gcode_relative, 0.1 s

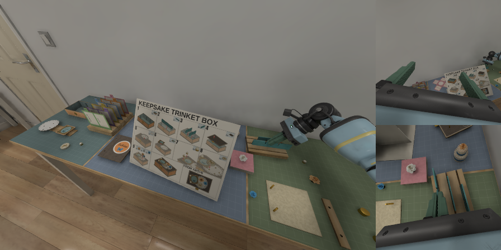R 610 -366 83, 9 54 -84, 99 -16 0, 2. L 338 432 551, 87 -48 -7, -47 -79 -39, 110. Base. Head 2 41. Camera 183 3 551, 75 3 -66, 4 -100 0

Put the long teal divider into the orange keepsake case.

T1 G91 G1 X0.1 Y0.8 Z2.0 A0.0 B0.0 C0.0 S0.0
